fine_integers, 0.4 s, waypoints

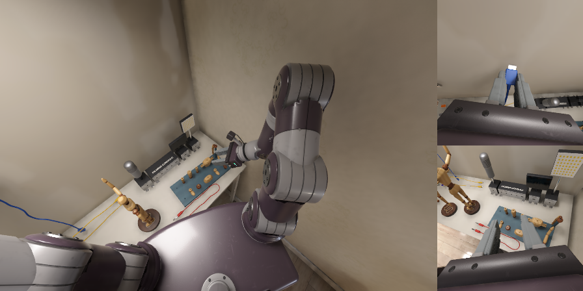R 349 -140 318, 45 64 -63, 82 -57 0, 41. L 396 530 531, 74 22 -64, 29 -96 0, 20. Base. Camera 9 -24 919, 54 -20 -82, -34 -94 0
34856,-13995,31761,-22391,-11727,-10681,4055,39629,52980,53141,-27106,-3954,-12693,1987,0,0,0

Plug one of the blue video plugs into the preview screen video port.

34863,-13985,31760,-22395,-11730,-10678,4055,35823,48162,44007,-28196,-2587,-11702,0,-6,-4,-1
